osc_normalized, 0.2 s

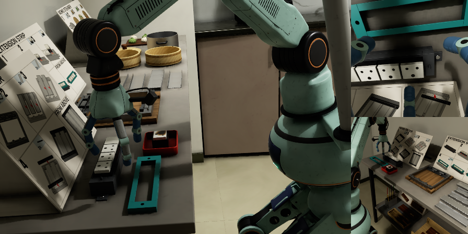R 443 343 94, -4 -6 -100, 61 79 -7, 96, tips 0 -57 147, 48 28 147, -48 28 147. Base. Camera 272 1210 510, 4 -93 -38, -100 -1 -9

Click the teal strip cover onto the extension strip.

[-0.090, 0.013, -0.034, 0.022, -0.021, -0.393, -0.37, 0.000, 0.000, 0.000, 0.000, 0.000, 0.000, 0.000, 0.000, 0.000, 0.000, 0.000, 0.000]
